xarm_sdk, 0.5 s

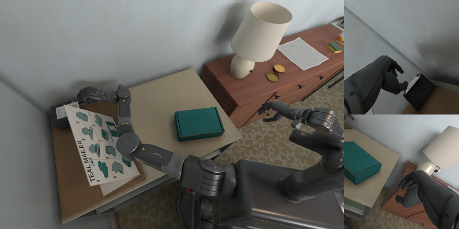R 412 -43 965, 4 24 -97, 82 55 17, 23, tips 15 28 124, 21 65 125, 4 66 125, -12 66 121, -28 68 109. L 342 889 929, -38 79 -49, -8 -55 -83, 15, tips 15 -26 124, 16 -68 125, 6 -44 75, -10 -40 66, -21 -39 60. Base. Camera -48 357 1629, 49 6 -87, 18 -98 4
right.set_servo_cartesian([412.0, -43.1, 965.2, 169.9, -10.0, 125.4])
right.set_gripper_position(200)
right.move_thumb(14.9, 27.9, 124.5)
right.move_index(21.1, 65.4, 125.0)
right.move_middle(4.1, 65.7, 125.0)
right.move_ring(-12.3, 66.1, 121.5)
right.move_little(-27.6, 67.8, 109.2)
left.set_servo_cartesian([341.8, 889.1, 928.8, -120.5, 15.8, 16.6])
left.set_gripper_position(133)
left.move_thumb(15.2, -26.0, 124.0)
left.move_index(15.6, -68.4, 125.3)
left.move_middle(6.2, -43.6, 74.6)
left.move_ring(-9.8, -40.2, 66.4)
left.move_little(-20.9, -39.4, 59.6)
base.move(0.0, 0.0, 0.0)

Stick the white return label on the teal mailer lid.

right.set_gripper_position(197)
right.move_thumb(15.2, 28.2, 123.9)
right.move_index(21.1, 65.6, 125.1)
right.move_middle(4.1, 66.2, 125.3)
right.move_ring(-12.4, 66.1, 121.5)
right.move_little(-27.6, 67.6, 109.2)
left.set_servo_cartesian([340.7, 897.2, 893.3, -111.4, 16.0, 16.7])
left.set_gripper_position(58)
left.move_thumb(15.8, -33.4, 122.8)
left.move_index(16.3, -58.9, 124.0)
left.move_middle(6.2, -43.6, 73.6)
left.move_ring(-9.8, -40.2, 65.4)
left.move_little(-21.5, -39.4, 59.5)
base.move(0.2, 0.0, 0.0)
